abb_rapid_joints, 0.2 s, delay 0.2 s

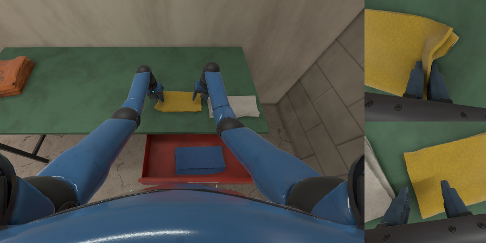R joints -7 41 58 10 -97 12, 661 -102 879, 1 17 -99, 5 98 17, 54. L joints -2 47 39 15 -87 -3, 680 136 846, -1 -26 -97, 6 96 -26, 13. Torso joints 677. Base. Head 0 60. Camera 97 0 1586, 50 0 -87, 0 -100 0
T_ROB_R: MoveAbsJ [-7.5,40.6,57.7,9.8,-96.5,11.7], vmax, fine, tool0;
T_ROB_R: g_MoveTo 54.2;
T_ROB_L: MoveAbsJ [-2.0,46.8,39.4,15.2,-86.6,-2.6], vmax, fine, tool0;
T_ROB_L: g_MoveTo 12.9;
Set_torso [676.9];
Set_base [0.0,0.0,0.0];
Set_head [-0.1,60.2];

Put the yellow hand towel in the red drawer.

T_ROB_R: MoveAbsJ [-7.5,40.7,57.6,9.8,-96.5,11.7], vmax, fine, tool0;
T_ROB_L: MoveAbsJ [-1.5,47.0,38.9,15.0,-86.4,-3.1], vmax, fine, tool0;
T_ROB_L: g_MoveTo 6.8;
Set_base [0.0,-0.1,0.0];
